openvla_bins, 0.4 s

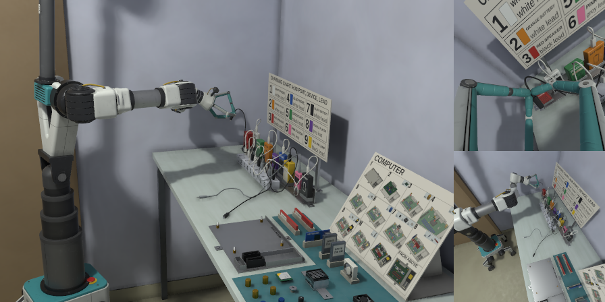R 55 -172 2476, 85 34 39, -28 94 -21, 1, tips 0 -4 167, 8 6 168, -7 3 166. Base. Camera 796, 1 -95 -31

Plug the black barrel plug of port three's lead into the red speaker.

172 143 158 132 136 104 0 128 128 128 128 128 128 128 128 128 128 128 128
